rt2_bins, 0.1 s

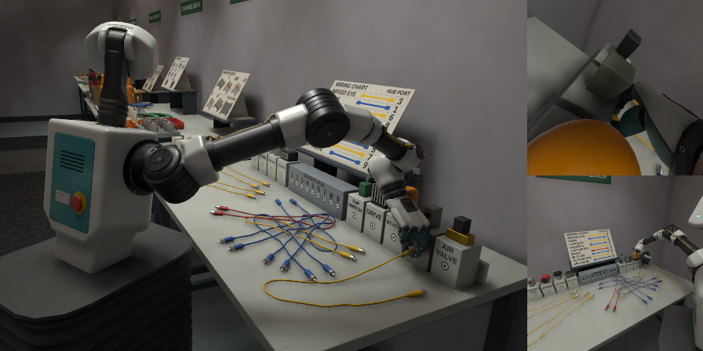R 465 -608 53, 3 -1 -100, -52 -85 0, 14, tips 13 30 125, 24 59 125, 8 59 125, -10 43 56, -22 42 51. Base. Camera -526 -777 522, 81 51 -29, 54 -84 3

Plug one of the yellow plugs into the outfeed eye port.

0 126 130 134 128 128 128 188 128 129 128 128 129 128 127 128 128 128 126 130 128 127 132 128 128 128
